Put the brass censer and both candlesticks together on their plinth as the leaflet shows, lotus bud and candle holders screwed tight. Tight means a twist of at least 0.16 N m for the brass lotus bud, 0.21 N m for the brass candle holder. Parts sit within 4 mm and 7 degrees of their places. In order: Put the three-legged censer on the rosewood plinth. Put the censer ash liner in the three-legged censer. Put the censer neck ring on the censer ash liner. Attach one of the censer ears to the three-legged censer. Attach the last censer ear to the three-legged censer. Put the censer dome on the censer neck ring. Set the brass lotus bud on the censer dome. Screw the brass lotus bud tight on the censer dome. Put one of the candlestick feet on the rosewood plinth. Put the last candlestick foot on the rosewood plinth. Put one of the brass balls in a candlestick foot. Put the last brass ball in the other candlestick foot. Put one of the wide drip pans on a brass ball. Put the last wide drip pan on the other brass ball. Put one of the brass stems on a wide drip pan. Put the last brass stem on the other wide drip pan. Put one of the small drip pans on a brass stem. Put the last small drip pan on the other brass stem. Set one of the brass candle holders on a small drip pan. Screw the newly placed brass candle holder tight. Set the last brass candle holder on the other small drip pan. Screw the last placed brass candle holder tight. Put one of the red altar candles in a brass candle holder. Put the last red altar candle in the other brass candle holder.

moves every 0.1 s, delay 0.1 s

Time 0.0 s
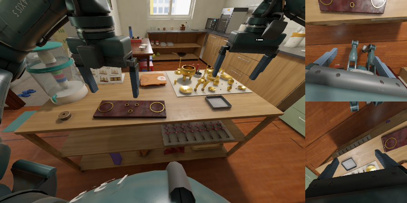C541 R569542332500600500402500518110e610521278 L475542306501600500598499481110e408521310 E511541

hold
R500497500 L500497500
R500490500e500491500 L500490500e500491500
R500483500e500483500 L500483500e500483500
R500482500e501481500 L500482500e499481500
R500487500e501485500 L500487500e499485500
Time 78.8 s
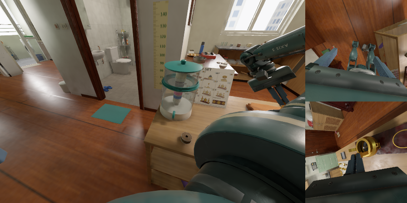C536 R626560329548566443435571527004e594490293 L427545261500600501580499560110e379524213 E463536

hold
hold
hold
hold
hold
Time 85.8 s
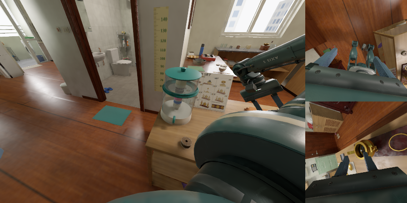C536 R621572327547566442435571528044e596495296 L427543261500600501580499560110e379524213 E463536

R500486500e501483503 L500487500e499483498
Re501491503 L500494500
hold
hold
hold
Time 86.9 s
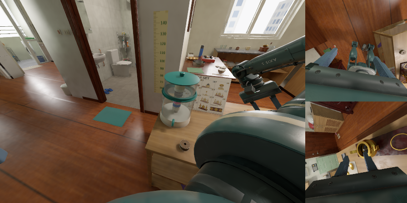C536 R622574327547566442435571528044e597495297 L427545261500600501580499560110e378524213 E463536

B490492500
B488490500
B485489500
B483487500
B481485500
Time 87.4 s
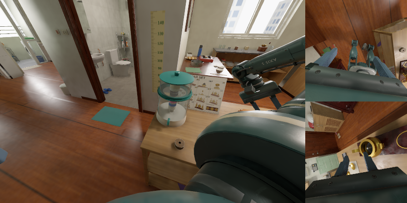C536 R621574327547566442435571528044e596495297 L427545261500600501580499560110e378523213 E463536

B480484500
B478482500
B475480500
B473479500
B471477500
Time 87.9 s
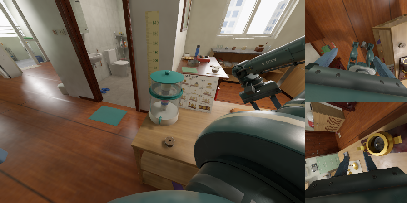C536 R621574327547566442435571528044e595495297 L427545261500600501580499560110e377523213 E463536

B469476500
B468475500
B467473500
B465472500
B463471500
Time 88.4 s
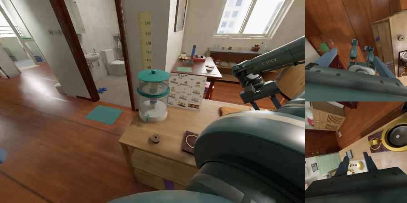C536 R621574327547566442435571528044e595495297 L427545261500600501580499560110e376524214 E463536

B461469500
B460468500
B459467500
B457466500
B456465500
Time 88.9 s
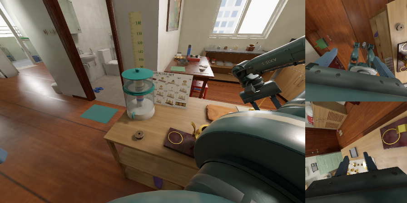C536 R621574327547566442435571528044e594495297 L427545261500600501580499560110e376523214 E463536

B455464500
B454464500
B453463500
B453462500
B452462500
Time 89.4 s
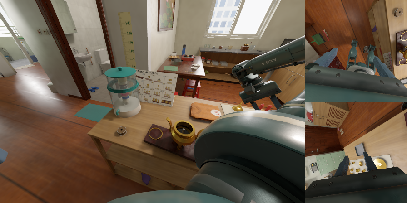C536 R621574327547566442435571528044e594495298 L427545261500600501580499560110e375524214 E463536

B451462500
B451461500
B451460500
B450460500
B450461500
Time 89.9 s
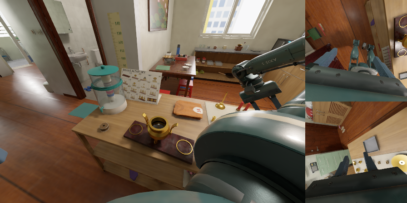C536 R621574327547566442435570528044e593495297 L427545261500600501580499560110e375524214 E463536

B450460500
B450460500
B450460500
B450460500
B450461500
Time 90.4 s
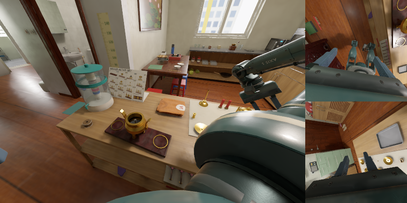C536 R621574327547566442435570528044e593495297 L427545261500600501580499560110e375523214 E463536

B451461500
B451461500
B452462500
B453463500
B454463500
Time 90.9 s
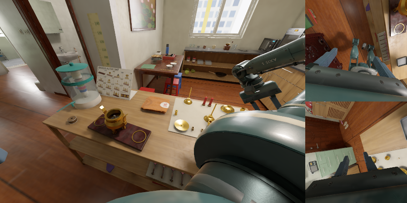C536 R621574327547566442435570528044e593495298 L427545261500600501580499560110e375524214 E463536

B454463500
B455465500
B456466500
B458466500
B459467500
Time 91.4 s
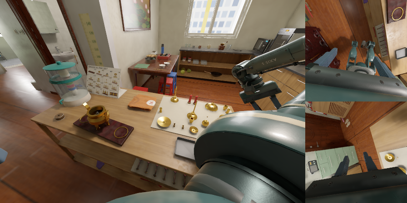C536 R621574327547566442435570528044e594495298 L427545261500600501580499560110e376524214 E463536

B460468500
B462470500
B464471500
B465472500
B466473500
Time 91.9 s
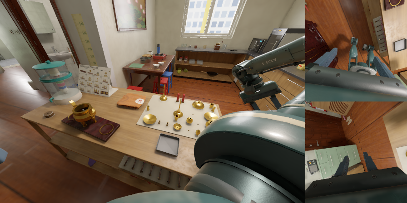C536 R621574327547566442435571528044e594495297 L427545261500600501580499560110e376524214 E463536

B468475500
B470476500
B472478500
B473479500
B476481500
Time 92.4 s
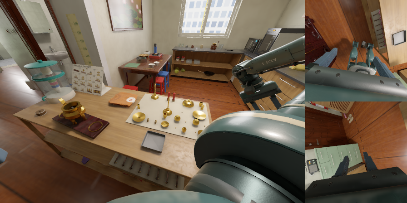C536 R621574327547566442435570528044e595495297 L427545261500600501580499560110e377523213 E463536

B478482500
B480484500
B482486500
B484488500
L499500500 B486489500
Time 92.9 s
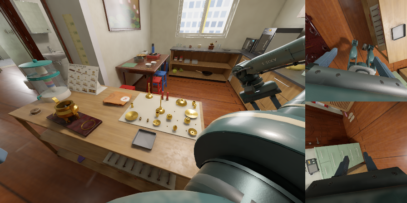C536 R621574327547566442435570528044e596495297 L427545261500600501580499560110e377524213 E463536

B488490500
B491492500
B493494500
B495497500
B497498500
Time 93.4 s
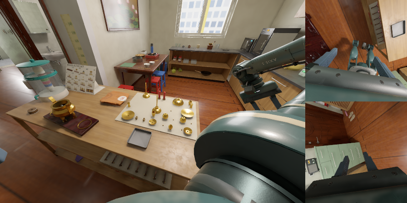C536 R621574327547566442435570528044e596495297 L427545261500600501580499560110e378523213 E463536

B500498500
B505493500
B509488500
B509487500
B505492500
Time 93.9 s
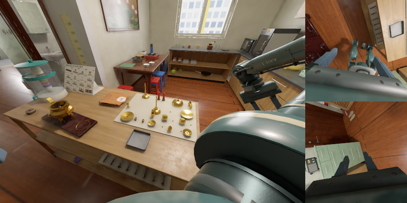C536 R621574327547566442435571528044e597495296 L427545261500600501580499560110e378523212 E463536

hold
hold
hold
hold
hold
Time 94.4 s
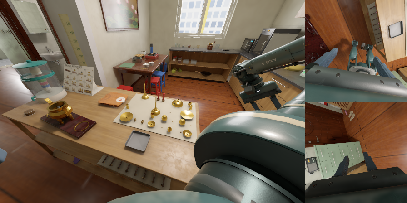C536 R621574327547566442435570528044e597495297 L427545261500600501580499560110e379524213 E463536

hold
R495503503500504501500
R488507509500509503500
R478513516501517505500
R469517522502524506500
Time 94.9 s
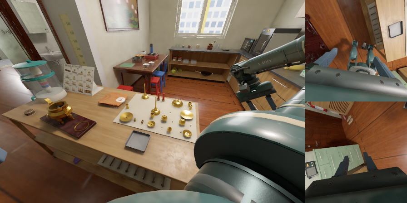C536 R618576330539568437436568535044e597497299 L427545261500600501580499560110e379524213 E463536

R464520527503528507500e499525529
R462521530504530507500e497525527
R461522531505531507500
R461522533506531507500
R462521535507531506500
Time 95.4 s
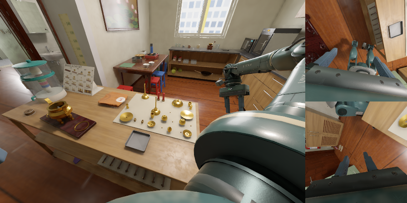C536 R597587345492574434457558570044e599512313 L427545261500600501580499560110e379524213 E463536

R464521536507531505500
R466520539508532504500
R469519541509531503500
R472519544509531502500
R475518547509532501500
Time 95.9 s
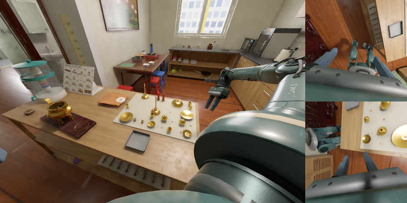C536 R578598366453579461502545589044e601527317 L427545261500600501580499560110e379524213 E463536

R478517549510532500500
R481516550510531499500
R484515551510531498500
R485516552509531497500
R487516552509531496500
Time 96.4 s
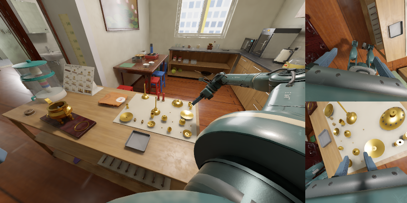C536 R567607393444582506554531578044e602536318 L427545261500600501580499560110e379524213 E463536

R489515552509531495500e496545503 Le500501500
R490514554509532494500e488549508
R489513554508532494500
R490513552507531493500
R490512550507531492500
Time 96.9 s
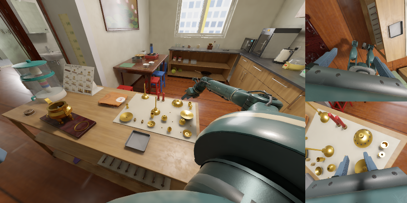C536 R561616420468584544592517536044e596559322 L427545261500600501580499560110e379523213 E463536

R491511547506530491500
R492509543505527492500
R494505532503520494500
R497502519502512495500
R499499510502506496500
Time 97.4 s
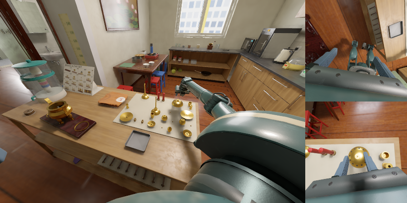C536 R557622441502583555599504490044e569569336 L427545261500600501580499560110e379523213 E463536

R500498504
hold
hold
R500505501
R500512500
